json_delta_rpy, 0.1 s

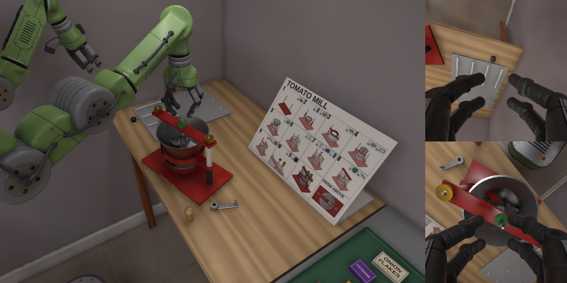R 590 -116 272, 0 1 -100, -53 85 1, 30, tips 19 -23 146, 18 23 147, -18 23 147, -18 -23 147. L 527 296 300, 31 -1 -95, 1 100 -1, 30, tips 19 23 146, 18 -23 147, -18 -23 146, -18 23 147. Base. Camera 101 -698 794, 55 52 -65, 68 -73 0

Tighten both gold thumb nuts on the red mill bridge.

{"right": {"position": {"x": 0.1, "y": -11.1, "z": -0.7}, "rotation": {"roll": 0.0, "pitch": 0.0, "yaw": 4.1}}, "left": {"grip": 0.24}}
